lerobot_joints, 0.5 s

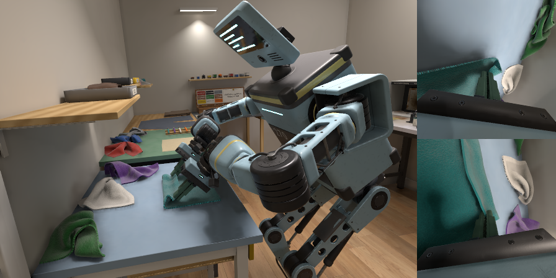R joints 100 40 -85 124 -156 73 -6, 546 -96 790, 71 22 -67, 69 0 73, 3. L joints 107 35 -93 122 26 -80 2, 546 89 790, 72 -11 -69, 69 0 72, 2. Torso joints 308. Base. Camera 570 818 1162, -18 -95 -25, -98 19 -5
{"right_j1.pos": 99.9, "right_j2.pos": 40.0, "right_j3.pos": -85.5, "right_j4.pos": 123.8, "right_j5.pos": -156.0, "right_j6.pos": 73.0, "right_j7.pos": -5.8, "right_grip.pos": 3, "left_j1.pos": 107.4, "left_j2.pos": 34.6, "left_j3.pos": -93.2, "left_j4.pos": 122.2, "left_j5.pos": 25.6, "left_j6.pos": -80.5, "left_j7.pos": 1.5, "left_grip.pos": 2, "t1.pos": 308.3, "forward.pos": 0.0, "left.pos": 0.0, "turn_left.pos": 0.0}

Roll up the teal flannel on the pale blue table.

{"right_j1.pos": 100.0, "right_j2.pos": 40.1, "right_j3.pos": -85.3, "right_j4.pos": 125.5, "right_j5.pos": -155.4, "right_j6.pos": 74.7, "right_j7.pos": -5.5, "right_grip.pos": 17, "left_j1.pos": 107.7, "left_j2.pos": 34.7, "left_j3.pos": -93.4, "left_j4.pos": 123.9, "left_j5.pos": 26.1, "left_j6.pos": -82.2, "left_j7.pos": 2.0, "left_grip.pos": 17, "t1.pos": 308.8, "forward.pos": 0.0, "left.pos": 0.0, "turn_left.pos": 0.0}
